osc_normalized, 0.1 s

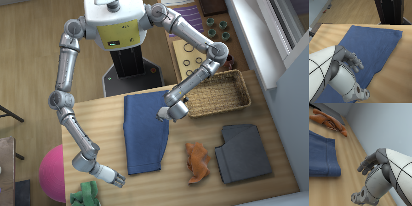R 858 -153 77, 13 17 -98, 60 77 22, 56, tips 13 15 134, 25 88 135, 7 87 136, -11 88 131. L 591 186 81, 15 19 -97, 56 79 24, 53, tips 13 -16 135, 25 -86 136, 7 -86 135, -11 -86 131. Base. Camera 1078 62 1534, -38 4 -92, 19 98 -4

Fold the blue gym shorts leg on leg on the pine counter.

[-0.002, 0.012, 0.011, -0.006, 0.003, -0.011, -0.32, 0.000, 0.000, 0.000, 0.000, 0.000, 0.000, 0.000, 0.000, 0.000, 0.000, 0.000, 0.000, 0.026, -0.015, 0.010, -0.004, 0.003, 0.045, -0.33, 0.000, 0.000, 0.000, 0.000, -0.009, 0.000, 0.000, -0.009, 0.000, 0.000, 0.000, 0.000, 0.000, 0.000, 0.000]
